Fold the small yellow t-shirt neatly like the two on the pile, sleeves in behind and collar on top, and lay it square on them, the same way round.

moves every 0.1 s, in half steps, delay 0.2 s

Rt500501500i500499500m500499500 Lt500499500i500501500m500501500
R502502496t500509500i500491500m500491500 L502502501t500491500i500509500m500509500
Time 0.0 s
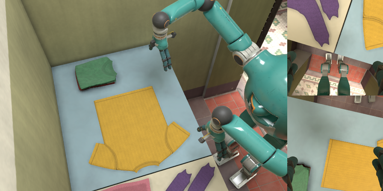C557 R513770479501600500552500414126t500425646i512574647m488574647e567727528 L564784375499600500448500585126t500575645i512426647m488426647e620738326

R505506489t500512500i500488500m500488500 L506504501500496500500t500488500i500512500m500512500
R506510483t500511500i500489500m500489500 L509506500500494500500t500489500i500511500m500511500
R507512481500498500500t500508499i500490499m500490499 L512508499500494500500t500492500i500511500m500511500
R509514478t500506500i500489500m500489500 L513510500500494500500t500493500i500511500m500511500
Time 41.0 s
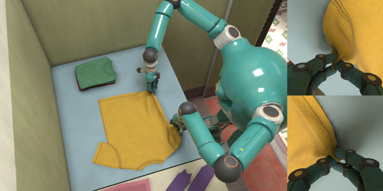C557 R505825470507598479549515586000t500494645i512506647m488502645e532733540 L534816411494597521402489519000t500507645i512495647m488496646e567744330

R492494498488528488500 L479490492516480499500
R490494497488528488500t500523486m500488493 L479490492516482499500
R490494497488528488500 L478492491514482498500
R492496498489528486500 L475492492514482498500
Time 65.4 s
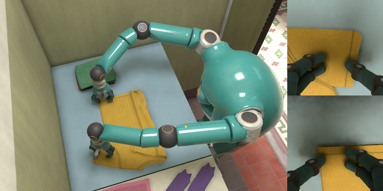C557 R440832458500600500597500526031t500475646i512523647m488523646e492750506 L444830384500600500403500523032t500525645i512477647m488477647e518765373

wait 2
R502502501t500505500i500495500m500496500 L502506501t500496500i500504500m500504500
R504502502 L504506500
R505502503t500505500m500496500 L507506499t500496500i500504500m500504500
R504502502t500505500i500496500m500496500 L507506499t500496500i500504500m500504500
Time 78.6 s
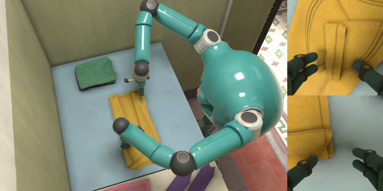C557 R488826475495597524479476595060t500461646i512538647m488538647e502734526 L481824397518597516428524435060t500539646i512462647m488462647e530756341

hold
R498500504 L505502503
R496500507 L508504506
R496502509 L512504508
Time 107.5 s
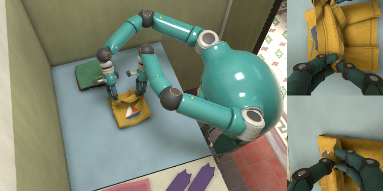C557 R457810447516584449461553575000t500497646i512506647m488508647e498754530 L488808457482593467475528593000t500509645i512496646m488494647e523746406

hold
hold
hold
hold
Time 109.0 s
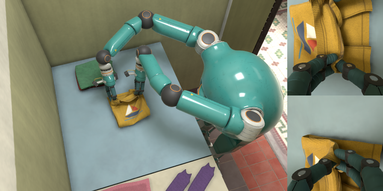C557 R454819452514589457460545580000t500497646i512506647m488508647e498755529 L485817463483593467476529593000t500509645i512496646m488494647e524753414

R494522513508500502500 L495520515
R495518511507500504500 L496518513501500498500
R496512507505500503500 L496514512
R498506504
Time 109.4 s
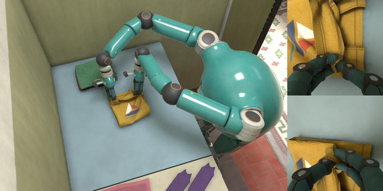C557 R453824455512592463459538583000t500497646i512506647m488508647e497755529 L484822467485594468476528593000t500509645i512496646m488494647e526757418

L499502502
hold
hold
hold
R502490496500502500500 L502490496502500501500
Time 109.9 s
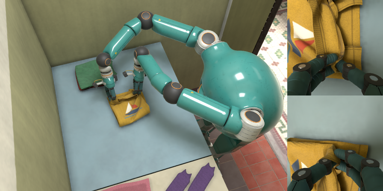C557 R453825456511593464459537583000t500497646i512506647m488508647e497755528 L484823467485594468476528593000t500509645i512496646m488494647e526758419

R504480493 L504480491
R505470489500502500500 L506470487504498502500
R506464487501502498500 L505466485
R509460482501502498500 L507460481506498501500
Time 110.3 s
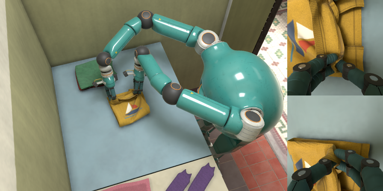C557 R453821454511593464460537584000t500497646i512506647m488508647e498753528 L484819466484594470476526593000t500509645i512496646m488494647e525754416

R511458478501502498500 L509458478506498501500
R511456474501504498500 L510456471505496503500
R512454470 L513454469505496503500
R514454467503504499500 L514454462508496502500
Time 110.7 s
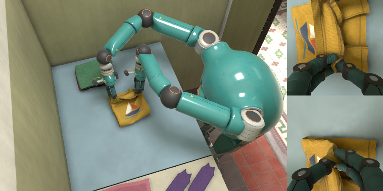C557 R455812450511593464462537585000t500497646i512506647m488508647e497749526 L486810461483595473474522594000t500509645i512496646m488494647e522748406

R516454463503506499500e496468476 L515456461508496502500
R517456457504506500500 L516458454508496502500
R519458452506506501500 L519458452507494504500
R519464449507506499500 L519462447507494504500
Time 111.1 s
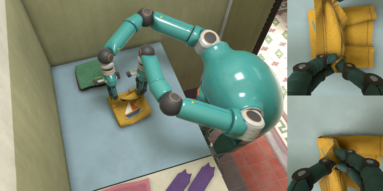C557 R458802442510593466466536587000t500497646i512506647m488508647e497743521 L489800452481596479471515594000t500509645i512496646m488494647e521740392

R519466447507506499500 L519466447508494502500
R519474447506506501500 L519474447508496502500
R519482447506506501500 L519482449510496503500
R518486451506506501500 L517486453510496503500
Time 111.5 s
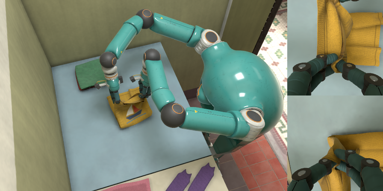C557 R463795430509595470470531590000t500497646i512506647m488508647e496739511 L493793441479597484467508594000t500509645i512496646m488494647e523736377

R516488454506506501500 L516490454508496502500
R513492460504506500500 L516492459506496501500
R513494464504506500500 L513494464506496501500
R511498470504504500500 L511498470506496501500
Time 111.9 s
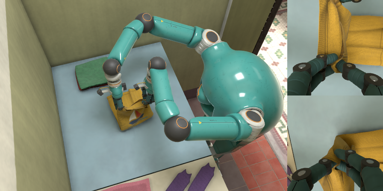C557 R466792420508596474474527593000t500497646i512506647m488508647e495736502 L497790431478597490464501593000t500509645i512496646m488494647e525735363

R508500475504504500500e503490472 L510500476e513496469
R504500487e504490484 L504500487
L502498496500500500500
hold
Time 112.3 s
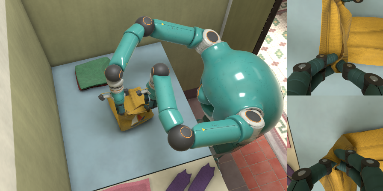C557 R468792415507597477476524594000t500497646i512506647m488508647e496734496 L499790426477597492462498593000t500509645i512496646m488494647e528734357

hold
hold
L500500500
hold
hold
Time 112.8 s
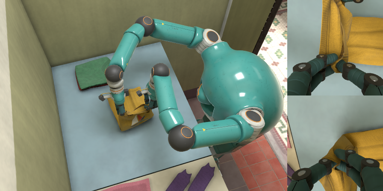C557 R468792415507597477476524594000t500497646i512506647m488508647e496734496 L499790426477597492462498593000t500509645i512496646m488494647e528734356

hold
R498506504 L499508502
R497512510498498499500 L497514505
R496516513 L496520509498500499500
R494518517496498500500 L496524512496500500500
R492524521496498500500 L495526515
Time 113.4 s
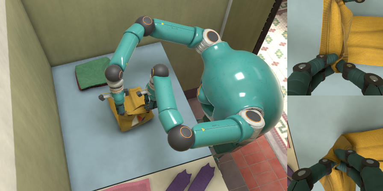C557 R467794417508597476475525594000t500497646i512506647m488508647e495736498 L498792427478597492462499593000t500509645i512496646m488494647e527736358

R491526522496498500500 L494528517496502498500
R492528525496496498500 L493532519496502498500
R489530530496496498500 L491534522496500500500
R488530534494496499500 L490534529494502499500
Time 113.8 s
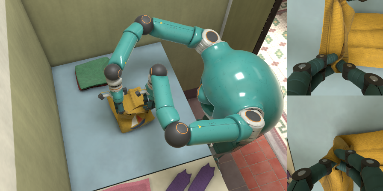C557 R466799422508596473474528592000t500497646i512506647m488508647e495739503 L497799431478597489463502593000t500509645i512496646m488494647e524739363

R486530538494496499500 L489532532493504496500
R486532542494496499500 L487532536493504496500
R485534544494496499500 L486534538492504498500
R484534546493496501500 L488532539492504498500
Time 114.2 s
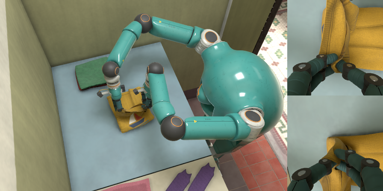C557 R463806430510595469471532590000t500497646i512506647m488508647e494744512 L495806437480597484465508593000t500509645i512496646m488494647e521742373

R484532546493496501500 L486530538492504498500
R486530542494494499500 L486530538492504498500
R485530539494494499500 L487528536493504496500
R486530538496496500500e506516528 L489526532493504496500
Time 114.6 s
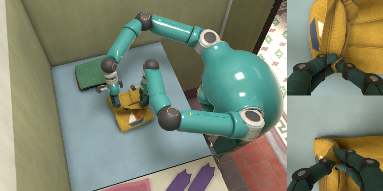C557 R460813440511593465468537587000t500497646i512506647m488508647e495749521 L492813446481596479468514594000t500509645i512496646m488494647e519747385

R487528536496496500500e506510523 L489524530492504498500
R489524530496496500500 L490522529492504498500
R490524529496496500500 L491520527495504497500
R492524525 L493520523496502498500
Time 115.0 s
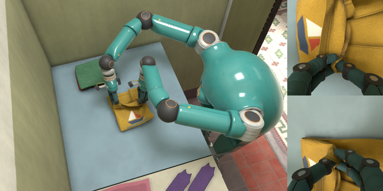C557 R457819447512592462465540585000t500497646i512506647m488508647e497752526 L489818452483595473471521593000t500509645i512496646m488494647e520751396

R491520522497498501500 L493518519496502500500
R492516516497498501500 L495516515
R494514513 L496512513498502499500
R496508507 L496506507
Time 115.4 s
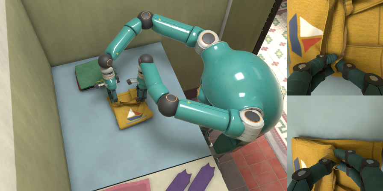C557 R455824452512591460463542583000t500497646i512506647m488508647e497755529 L488822456484594471473524593000t500509645i512496646m488494647e521754403

hold
R500500500
hold
hold
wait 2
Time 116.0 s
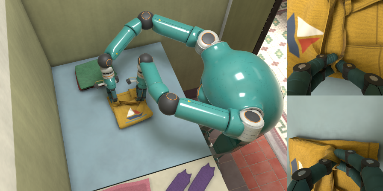C557 R455825453513591460463542583000t500497646i512506647m488508647e498756529 L488823457484594470473525593000t500509645i512496646m488494647e521755404

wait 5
R499502502t500521487i500484492m500482491 L498502504t500480488i500515491m500517491
R498502504t500499496i500502498m500500497 L497502505498500499500t500499496i500496498m500498497
R497502505t500479500i500524500m500521500 L498502508t500522501i500476501m500476500
R496502507t500466500i500531500m500524500 L499502506t500527501i500469501m500469500
R496502507t500467501i500529501m500527501 L497502505502500501500t500529501i500472501m500470500
R496502507504500502500t500480500i500516500m500517500 L496502507504500502500t500515500i500482500m500484500
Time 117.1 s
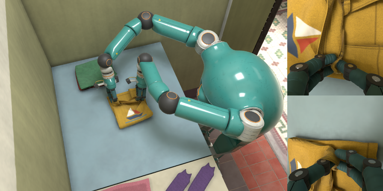C557 R454825454512591460463542583013t500487645i512517646m488517646e498756530 L487823459484594470474526593018t500519645i512485646m488483646e521756406

R498500508507500504500t500492500i500506500m500509500 L497498510506500501500t500506500m500495500
R498496508510500503500t500498500 L497496510508500502500i500496500
R497492510513502504500 L498492508510500503500i500499500
R496490509515502505500 L498490508512500504500
